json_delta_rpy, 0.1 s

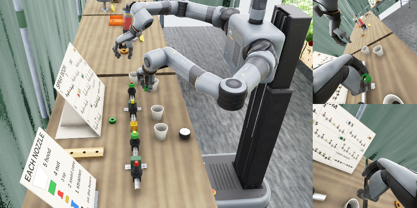R 643 -154 1039, 0 -1 -100, 96 -28 0, 39, tips 17 18 124, 26 74 124, 6 75 124, -13 41 66. L 537 74 986, -1 0 -100, -34 94 0, 22, tips 16 -28 123, 25 -66 125, 6 -67 124, -14 -43 57. Base. Camera 622 1250 1716, -9 -81 -57, -100 9 2

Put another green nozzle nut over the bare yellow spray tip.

{"left": {"position": {"x": 13.4, "y": 13.6, "z": 4.7}, "rotation": {"roll": 0.1, "pitch": 0.5, "yaw": 3.8}, "grip": 0.08}}
